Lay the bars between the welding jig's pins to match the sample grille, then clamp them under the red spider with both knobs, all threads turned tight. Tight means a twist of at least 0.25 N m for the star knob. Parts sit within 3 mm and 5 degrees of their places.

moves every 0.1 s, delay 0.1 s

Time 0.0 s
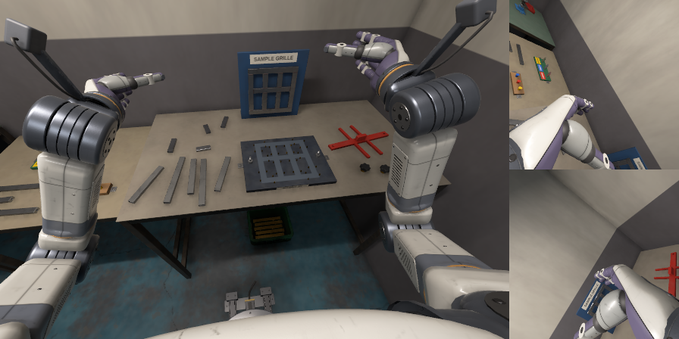C549 R547532360433497574574504567096t515488623i521606624m504606625r487607622l472604602e589610294 L437546351539510591591480463096t515512623i521394624m504394625r487393622l472396602e401606277 E493549

hold
R500497500 L500497500
R500491500e500491500 L500490500e500491500
R500482500e500482500 L500482500e500482500
R500474500e500475501 L500474500e500475501
R500472499e499473504 L500472499e501474503
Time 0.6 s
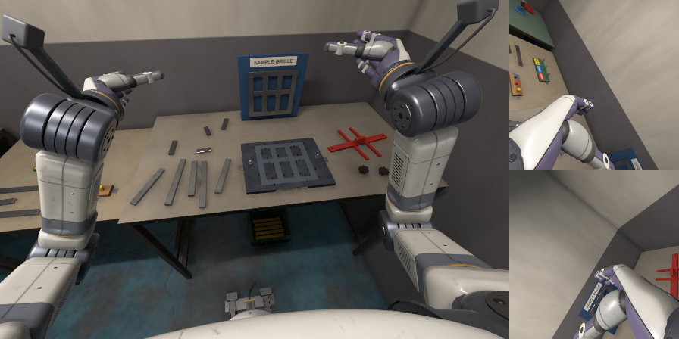C549 R547531360433497574574504567096t515488623i521606624m504606625r487607622l472604602e588610295 L437545351539510591591480463096t515512623i521394624m504394625r487393622l472396602e401605278 E493549

R500474500e500474503 L500474500e501475502
R500478501e500477500 L500478501e500478500
R500483500e501482495 L500484501e499481495
R500491500e500490494 L500491500e498489495
R500497499
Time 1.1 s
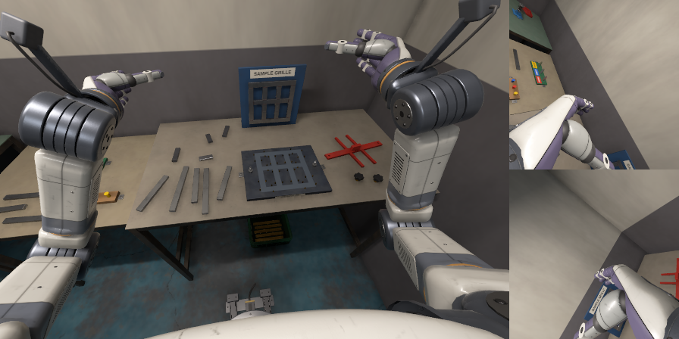C549 R547532360433497574574504567096t515488623i521606624m504606625r487607622l472604602e588610294 L437546351539510591591480463096t515512623i521394624m504394625r487393622l472396602e401606277 E493549

hold
hold
hold
hold
B502500503
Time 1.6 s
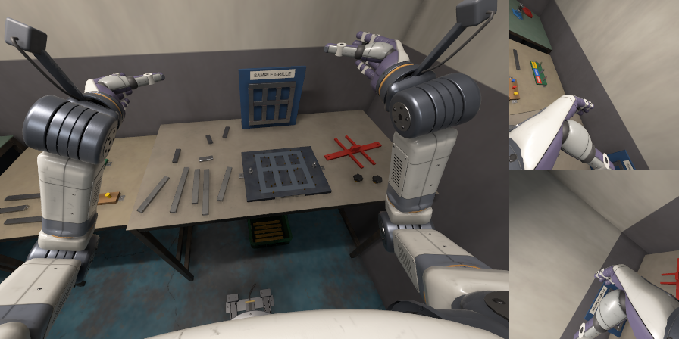C549 R547532360433497574574504567096t515488623i521606624m504606625r487607622l472604602e588610294 L437546351539510591591480463096t515512623i521394624m504394625r487393622l472396602e401606277 E493549

B507500514
B515500530
B523500547
B529499559
B534497569
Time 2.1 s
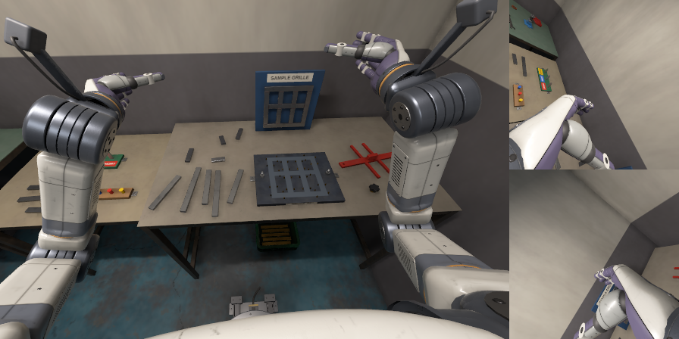C549 R547532360433497574574504567096t515488623i521606624m504606625r487607622l472604602e588610294 L437546351539510591591480463096t515512623i521394624m504394625r487393622l472396602e401606277 E493549

B537495574
B536494572
B532493567
B526492557
B519493543
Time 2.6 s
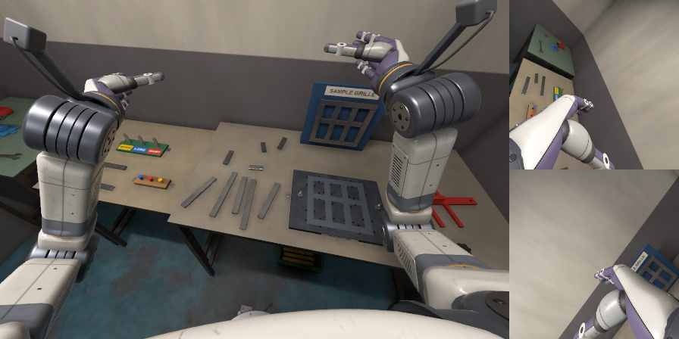C549 R547532360433497574574504567096t515488623i521606624m504606625r487607622l472604602e589610293 L437546351539511591591480463096t515512623i521394624m504394625r487393622l472396602e402605276 E493549

B512496527
hold
hold
hold
hold
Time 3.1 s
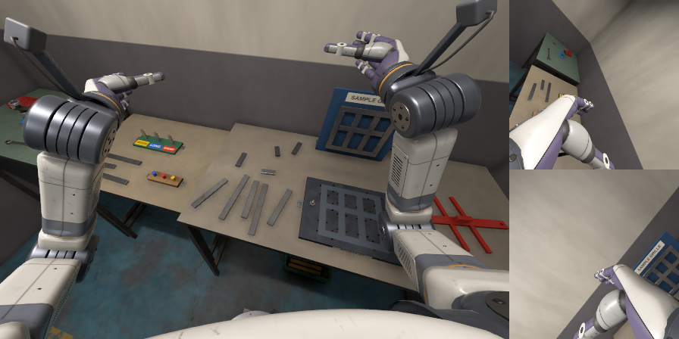C549 R547532360433497574574504567096t515488623i521606624m504606625r487607622l472604602e589610294 L437546351539510591591480463096t515512623i521394624m504394625r487393622l472396602e401606277 E493549

hold
hold
hold
hold
hold
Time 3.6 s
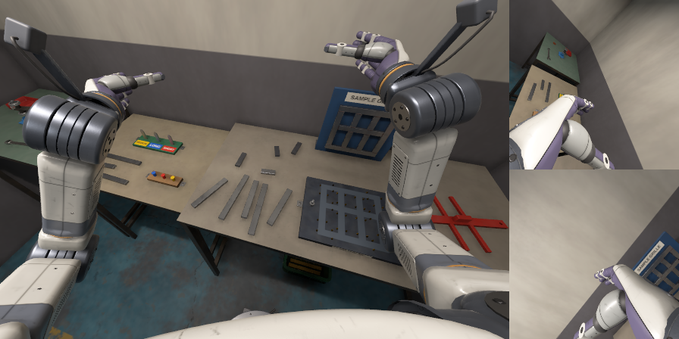C549 R547532360433497574574504567096t515488623i521606624m504606625r487607622l472604602e589610294 L437546351539510591591480463096t515512623i521394624m504394625r487393622l472396602e401606277 E493549

hold
L500500500
E496500
L500500500 E476499
E445498
E415497
E399496
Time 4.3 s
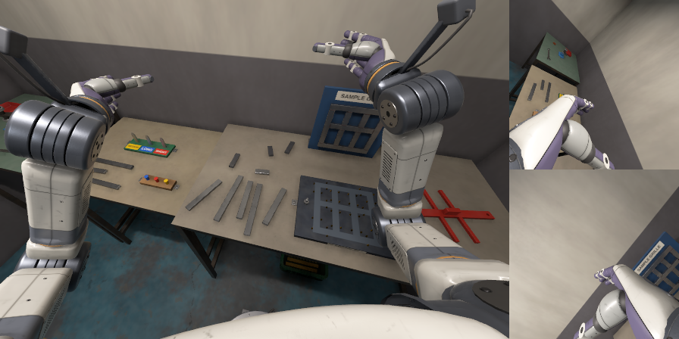C549 R531532364425497566566504575096t515488623i521606624m504606625r487607622l472604602e580610304 L423546342528510595595480474096t515512623i521394624m504394625r487393622l472396602e396606265 E486549

E406497
E433498
hold
hold
hold
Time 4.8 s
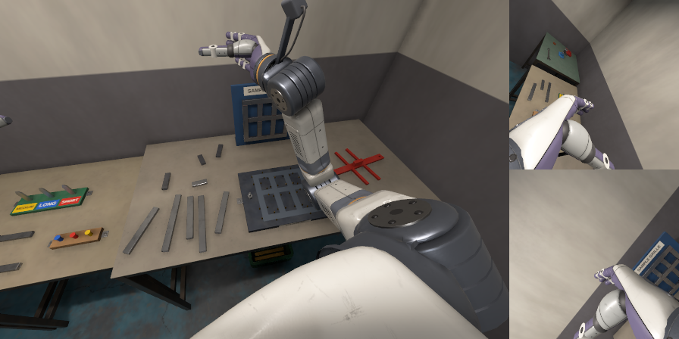C548 R477532366406497533533504594096t515488623i521606624m504606625r487607622l472604602e546611328 L386546305490510599597480512096t515512623i521394624m504394625r487393622l472396602e390606223 E464548

hold
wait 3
Ri499500500m500496500
Ri497500500m500476497r500484501l500495502
Ri496500500m501449480r500456492l502471507
Ri495500500m502445456r502438465l506442491
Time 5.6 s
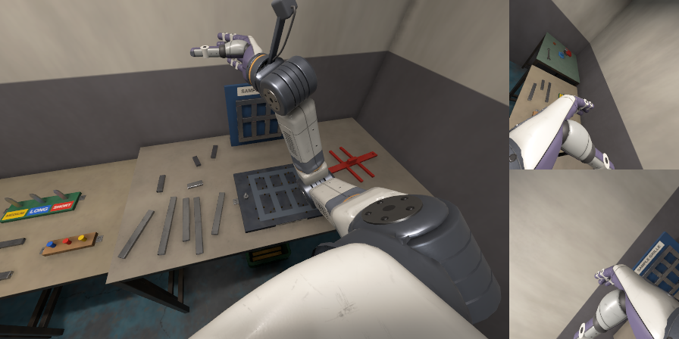C548 R476532366405497532532504595090t515488623i518606624m504580621r487588622l472596606e545611329 L385546304489510599597480512096t515512623i521394624m504394625r487393622l472396602e390606222 E463548

Rm502465456r503451448l507441464
Rm501487472r503477457l505466455
Rr501496479l501492467
Rm500498495l500501486
Rr500501495l500500494
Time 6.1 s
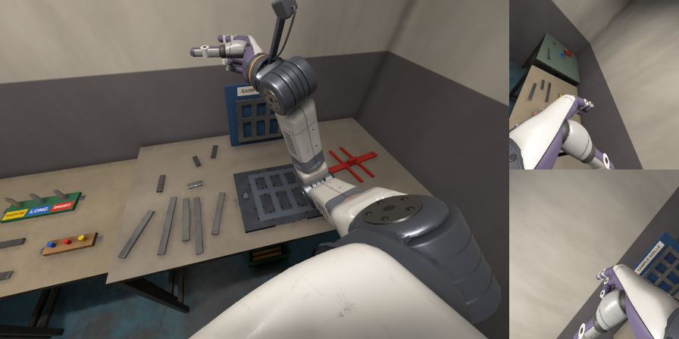C548 R476532366405497532532504595072t515488623i515605624m506544577r490540570l478539562e545611329 L385546304489510599597480512096t515512623i521394624m504394625r487393622l472396602e390606222 E463548

hold
R500501500t500504501i500492501m500500499
R499506498t500512502i500483502
R497513495501500499500t500511501i500484501
R494523491503498496500t500513500i500487500
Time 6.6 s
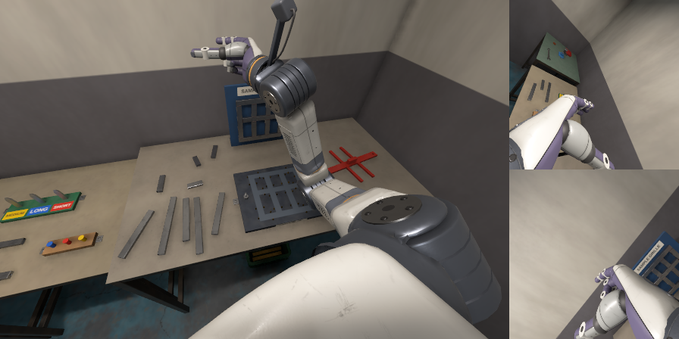C548 R475535365405497532532503595055t515497625i515591625m506543574r490540566l478539559e545612327 L385546304489510599597480512096t515512623i521394624m504394625r487393622l472396602e390606222 E463548

R492531488506496493500t500510500i500488500
R492534488510495490500t500512500i500487500e533516477
R493532488512494488500t500513500i500488500
R494528489513493486500t500511500i500495500
R494525490513492486500t500510500i500495500
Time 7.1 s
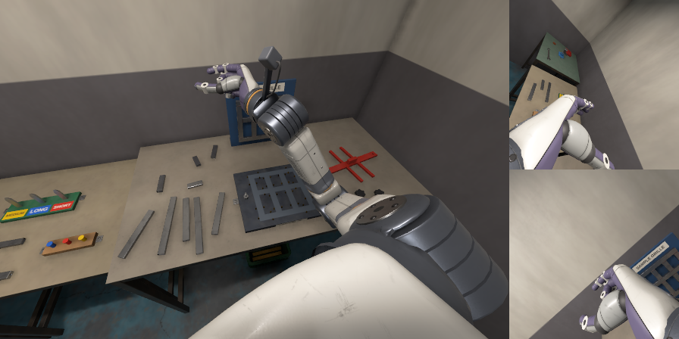C548 R472550359403509524523483596029t515515625i515574625m506543574r490540566l478539559e560619317 L385546304489510599597480512096t515512623i521394624m504394625r487393622l472396602e389606222 E463548

R493524492513492486500t500505500i500499500
R493523492513493486500t500502499i500493499m500500499
R494523492513493486500t500502500i500498500m500501500
R494523491513493486500t500505499i500495499e531485498
R494524491513493486500t501514497i501488497m500500498r500500497l501501498
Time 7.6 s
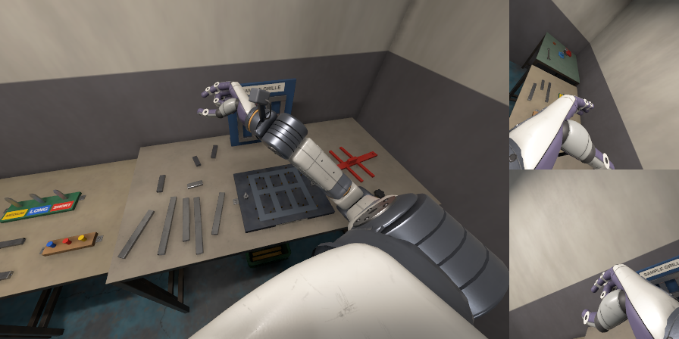C548 R469561355405526517506460592022t515520624i515570625m506543574r490540566l478539559e573616315 L385546304489510599597480512096t515512623i521394624m504394625r487393622l472396602e390606222 E463548

R494523491513493486500t500502500i500499500m500500501r499500500l501500500
R493524491513492486500t500506499i500494499m500500499r500500499l500500499
R493523491513493486500t499494502i499507502m500500502r500500502l500500501
R493523491513493486500m500500501l500500501
R493523490513493486500
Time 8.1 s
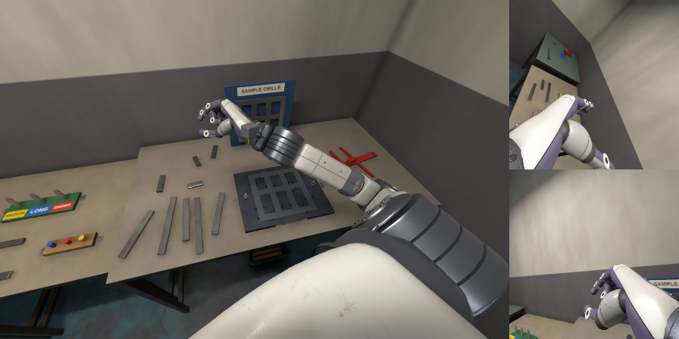C548 R465575350412546514481441578016t515525624i515568625m506543574r490540566l479539559e585607316 L385547304489510599597480512096t515512623i521394624m504394625r487393622l472396602e390606222 E463548

R493523490513493486500
R493524490513493486500
R493524490513493486500i500501500
R493523491512493486500
R493523490512492486500
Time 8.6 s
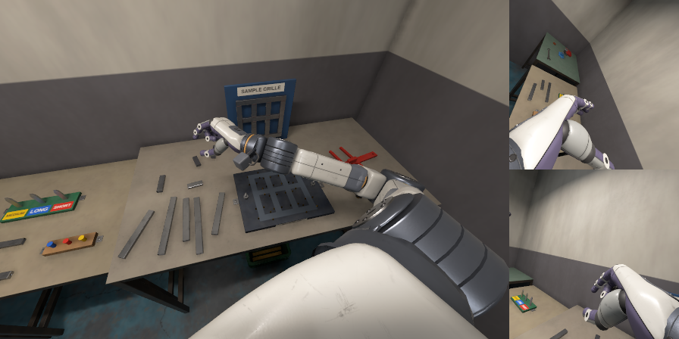C548 R462587345424563516457432560019t515523625i515570625m506544574r490540566l479539560e589600319 L385547304489510599597480513096t515512623i521394624m504394625r487393622l472396602e390606222 E463548

R493523490513492486500
R493524490513493486500
R493524490513493486500
R493524490513493486500
R493524490513493486500
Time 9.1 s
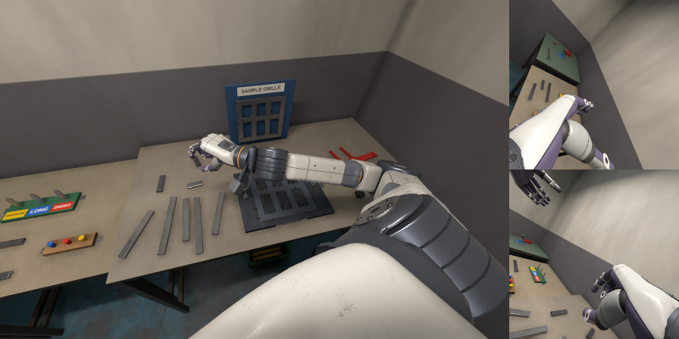C548 R459600340438575523435434538019t515523625i515570625m506544574r490540566l479539560e587596324 L385547304489510599597480513096t515512623i521394624m504394625r487393622l472396602e390606222 E463548

R492524490513493486500e489496511
R492524489513493486500
R492524489513493486500
R493525489512493486500
R493525489513492486500
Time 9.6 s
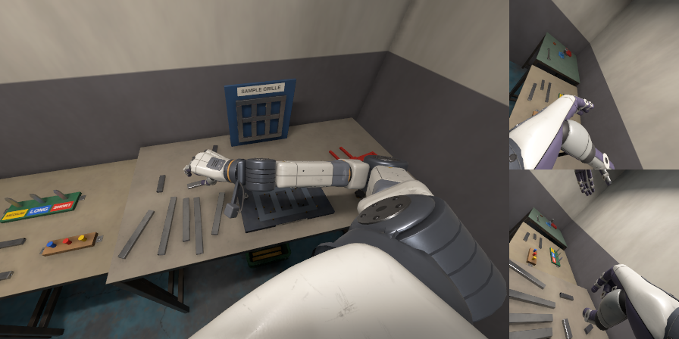C548 R457611336452581534419444518019t515523625i515570625m506544574r490540566l479539560e582596328 L385547304489510599597480513096t515512623i521394624m504394625r487393622l472396602e390606222 E463548

R493525489513492486500
R492524489513493486500
R492525489513493486500
R492525489513493485500
R493525490513493486500
